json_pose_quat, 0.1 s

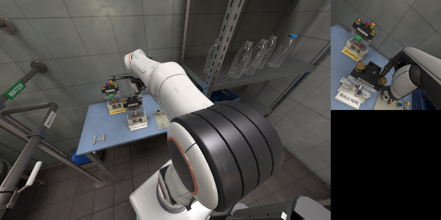R 540 -131 1030, 0 0 -100, 92 -39 0, 15, tips 13 40 177, 30 90 179, 9 63 99, -14 58 88, -31 58 79. Base. Camera 3 103 1461, 54 -46 -70, -65 -76 0
{"arm": {"position": [0.540, -0.131, 1.030], "rotation": [0.000, -0.834, -0.552, -0.001], "gripper": 0.015, "thumb": [0.013, 0.040, 0.177], "index": [0.030, 0.090, 0.179], "middle": [0.009, 0.063, 0.099], "ring": [-0.014, 0.058, 0.088], "little": [-0.031, 0.058, 0.079]}, "base": [0.000, 0.000, 0.000]}

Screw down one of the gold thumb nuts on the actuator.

{"arm": {"gripper": 0.003, "thumb": [0.001, 0.049, 0.176], "index": [0.041, 0.081, 0.178], "little": [-0.030, 0.058, 0.079]}}
